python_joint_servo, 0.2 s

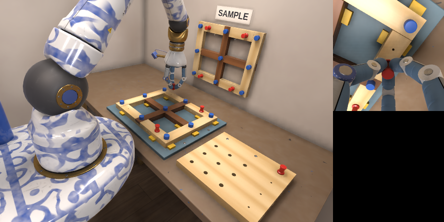R joints -6 37 18 92 -14 54 29, 535 161 931, -1 -1 -100, 100 -1 -1, 6, tips 0 -11 146, 8 5 146, -11 6 146. Torso joints 538. Base. Camera -27 -411 1276, 59 63 -51, 75 -65 6
arm.servo_j([-0.099, 0.643, 0.322, 1.604, -0.238, 0.946, 0.512])
arm.gripper.move(0.006)
arm.move_thumb(0.000, -0.011, 0.146)
arm.move_index(0.008, 0.005, 0.146)
arm.move_middle(-0.011, 0.006, 0.146)
torso.move(0.538)
base.move(0.000, 0.000, 0.000)

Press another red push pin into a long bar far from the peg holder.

arm.servo_j([-0.113, 0.661, 0.320, 1.600, -0.242, 0.927, 0.524])
arm.gripper.move(0.000)
arm.move_thumb(0.000, 0.003, 0.139)
arm.move_index(-0.009, -0.005, 0.135)
arm.move_middle(0.007, -0.004, 0.134)
